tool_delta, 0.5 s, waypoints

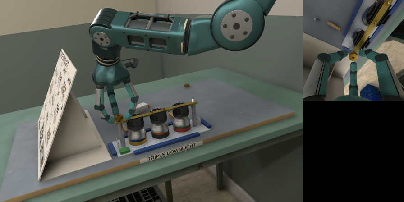R -123 279 653, 0 100 0, 34 0 -94, 33, tips 0 -25 153, 22 12 153, -22 12 153. Base. Camera 1219, -4 36 93, 99 11 0

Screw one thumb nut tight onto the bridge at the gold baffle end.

R500499501500500430501t500500500i500500500m499500500 B500500500
